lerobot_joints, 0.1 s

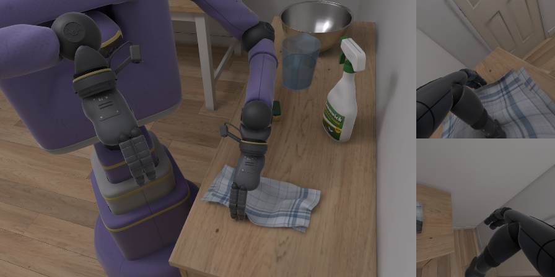R joints 101 14 -93 101 -120 86 -91, 504 0 1093, 0 0 -100, 100 0 0, 83, tips 17 -11 104, 26 92 107, 7 92 107. L joints 31 41 -46 94 50 -46 -7, 494 204 816, 5 -3 -100, -75 66 -6, 83, tips 17 11 104, 26 -92 106, 7 -92 106. Torso joints 388. Camera 913 -23 1492, -67 25 -70, 44 89 -9
{"right_j1.pos": 101.4, "right_j2.pos": 14.3, "right_j3.pos": -92.7, "right_j4.pos": 100.9, "right_j5.pos": -120.5, "right_j6.pos": 86.1, "right_j7.pos": -91.5, "right_grip.pos": 100, "right_thumb_x.pos": 16.7, "right_thumb_y.pos": -10.8, "right_thumb_z.pos": 104.2, "right_index_x.pos": 26.3, "right_index_y.pos": 91.8, "right_index_z.pos": 106.6, "right_middle_x.pos": 7.2, "right_middle_y.pos": 91.8, "right_middle_z.pos": 106.6, "left_j1.pos": 30.8, "left_j2.pos": 40.5, "left_j3.pos": -46.4, "left_j4.pos": 94.3, "left_j5.pos": 50.3, "left_j6.pos": -46.1, "left_j7.pos": -6.6, "left_grip.pos": 100, "left_thumb_x.pos": 16.7, "left_thumb_y.pos": 11.1, "left_thumb_z.pos": 104.1, "left_index_x.pos": 26.3, "left_index_y.pos": -92.0, "left_index_z.pos": 106.3, "left_middle_x.pos": 7.2, "left_middle_y.pos": -92.0, "left_middle_z.pos": 106.3, "t1.pos": 388.4}

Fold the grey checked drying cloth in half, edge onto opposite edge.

{"right_j1.pos": 101.4, "right_j2.pos": 14.3, "right_j3.pos": -92.7, "right_j4.pos": 100.9, "right_j5.pos": -120.5, "right_j6.pos": 86.1, "right_j7.pos": -91.5, "right_grip.pos": 100, "right_thumb_x.pos": 16.7, "right_thumb_y.pos": -10.8, "right_thumb_z.pos": 104.2, "right_index_x.pos": 26.3, "right_index_y.pos": 91.7, "right_index_z.pos": 106.6, "right_middle_x.pos": 7.2, "right_middle_y.pos": 91.7, "right_middle_z.pos": 106.6, "left_j1.pos": 31.0, "left_j2.pos": 40.1, "left_j3.pos": -46.5, "left_j4.pos": 93.9, "left_j5.pos": 50.1, "left_j6.pos": -46.1, "left_j7.pos": -6.5, "left_grip.pos": 100, "left_thumb_x.pos": 16.7, "left_thumb_y.pos": 9.6, "left_thumb_z.pos": 104.6, "left_index_x.pos": 26.3, "left_index_y.pos": -91.8, "left_index_z.pos": 106.9, "left_middle_x.pos": 7.2, "left_middle_y.pos": -91.9, "left_middle_z.pos": 106.1, "t1.pos": 388.4}
